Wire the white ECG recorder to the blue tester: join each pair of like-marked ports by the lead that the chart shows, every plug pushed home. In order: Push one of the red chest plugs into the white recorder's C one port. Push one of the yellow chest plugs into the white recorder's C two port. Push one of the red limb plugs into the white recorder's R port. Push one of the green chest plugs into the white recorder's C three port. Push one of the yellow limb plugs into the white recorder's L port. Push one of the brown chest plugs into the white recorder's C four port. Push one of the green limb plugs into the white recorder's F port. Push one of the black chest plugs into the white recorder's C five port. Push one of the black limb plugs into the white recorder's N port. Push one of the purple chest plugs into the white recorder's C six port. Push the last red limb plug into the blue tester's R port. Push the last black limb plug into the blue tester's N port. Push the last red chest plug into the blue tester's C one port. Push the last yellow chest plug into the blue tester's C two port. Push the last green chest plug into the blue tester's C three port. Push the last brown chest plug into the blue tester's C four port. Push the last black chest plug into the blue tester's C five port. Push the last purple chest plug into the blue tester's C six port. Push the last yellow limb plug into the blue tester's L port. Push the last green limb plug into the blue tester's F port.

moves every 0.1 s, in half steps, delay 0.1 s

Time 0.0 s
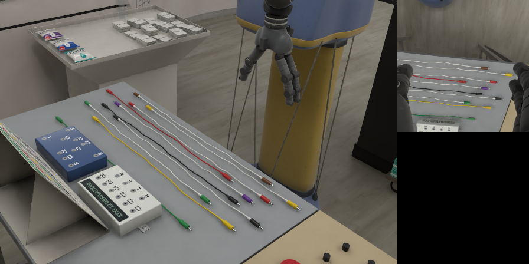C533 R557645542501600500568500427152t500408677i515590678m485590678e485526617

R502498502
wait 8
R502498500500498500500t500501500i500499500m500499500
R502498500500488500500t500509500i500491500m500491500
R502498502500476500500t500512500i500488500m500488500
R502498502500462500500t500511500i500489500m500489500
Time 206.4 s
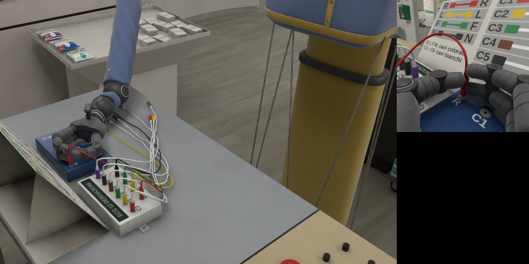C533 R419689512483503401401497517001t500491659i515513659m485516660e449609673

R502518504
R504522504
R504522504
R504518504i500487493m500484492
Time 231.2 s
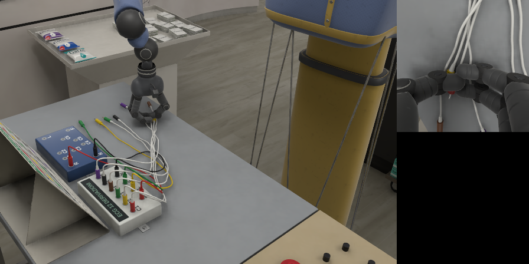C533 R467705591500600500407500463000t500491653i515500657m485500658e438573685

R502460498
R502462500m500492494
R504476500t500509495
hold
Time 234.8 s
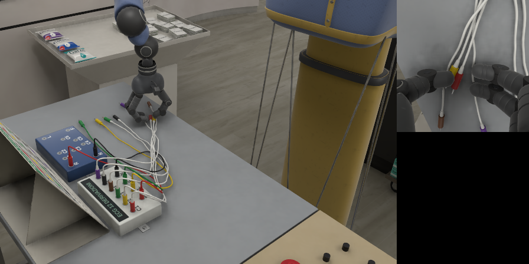C533 R467702593501600500409501460025t500474663i515521660m485521660e438571687

R507416515500498502500t500502497
R510434525t500504495
R508458525
hold
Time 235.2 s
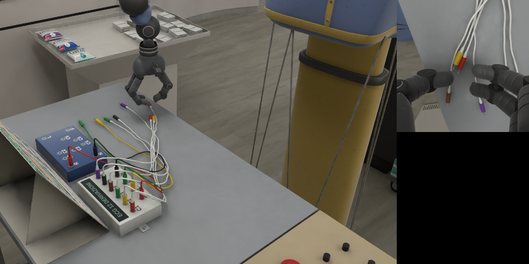C533 R468688597500600500409500459022t500477659i515521660m485521660e439564693

R502494502
hold
hold
R505520490
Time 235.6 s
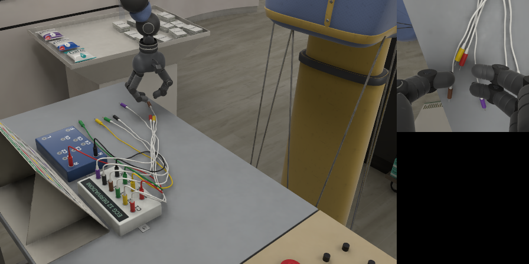C533 R468688598500600500409500459022t500477659i515521660m485521660e439564694

R508544479
R509564469e490534459
R507570469
R504560478
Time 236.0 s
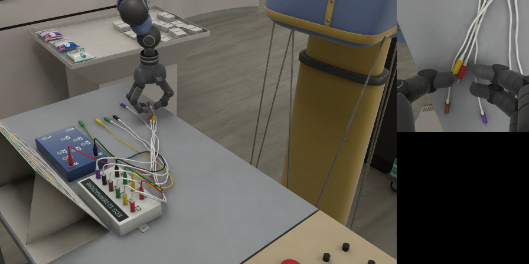C533 R469699593500600500409501459022t500477659i515521660m485521660e438569687

R505544494
R499522508
R493508513
R491510511
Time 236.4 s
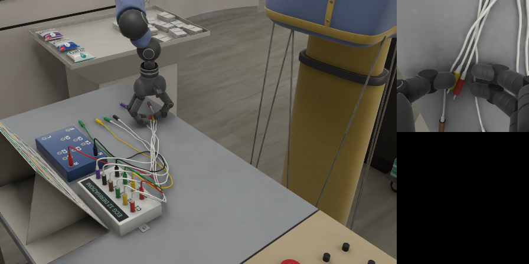C533 R469706592500600500409501459020t500479656i515521660m485521660e438574684

R495516506t500497503
R498516502t500497504
hold
Rt500496507
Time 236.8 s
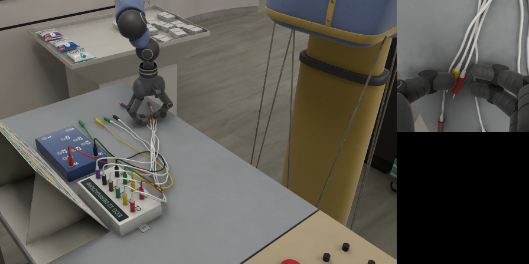C533 R468707592501600501409501459020t500479654i515521660m485521660e438574684

hold
R498510502t500498507i500498500m500498500
R498496504t500497504m500498499
R497480508t500502502i500495498m500494498
R498468522t500509497i500490496m500490496
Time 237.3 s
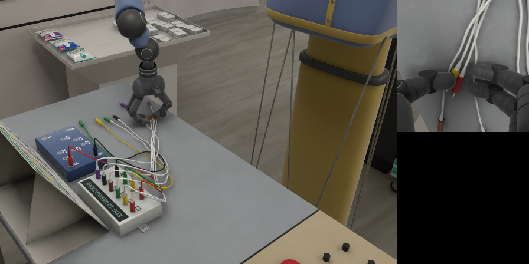C533 R467706593501600501409501459019t500478657i515520660m485520660e438573686

R499456534t500511495i500490496m500490496
R500460536t500498502i500503502m500504502
R501470530t500494504
R500484516
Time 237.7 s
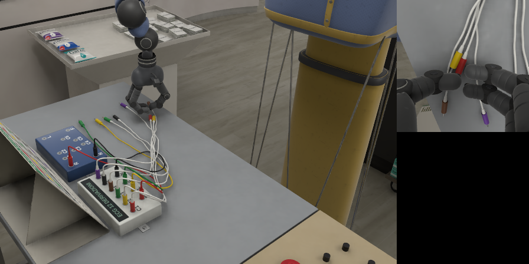C533 R467699599500600500409500459008t500484656i515514658m485514658e440567694

Rm500503501
hold
R502498500
R504500500
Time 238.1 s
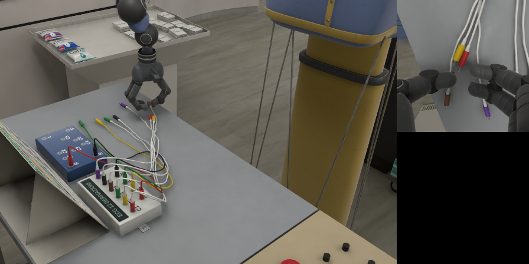C533 R466698600500600500409500459017t500479658i515519660m485519660e441566695

R507520495
R507542489
R505542490
R502530498
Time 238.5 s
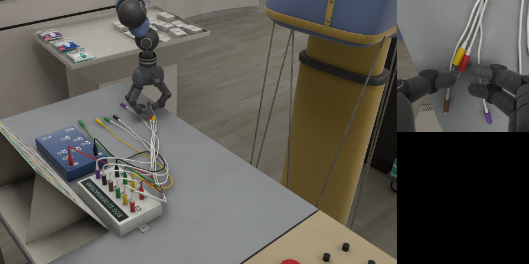C533 R467704599500600500409500459017t500479658i515519660m485519660e440570692

R496514498
R488504497e498494500
R483500492
R481502486t500499501
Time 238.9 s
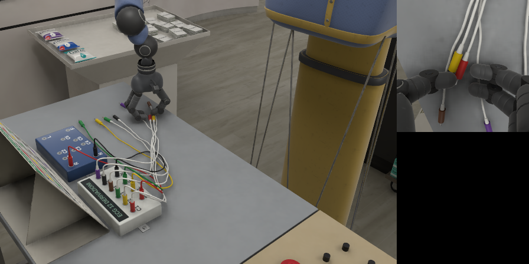C533 R465707599500600500409500459017t500480658i515519660m485519660e440570691

R484502482
R482500478
R480498474t500500501
R479498470
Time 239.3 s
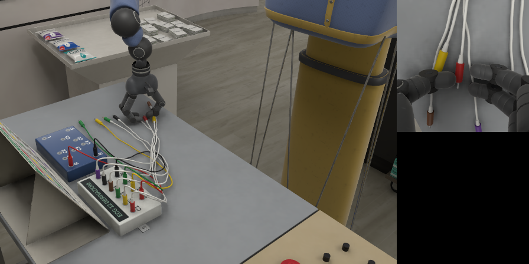C533 R460708595500600500409500459018t500479659i515519660m485519660e439572687

R477498470m500501501
R478492476
R485466486
R496438496t500500499
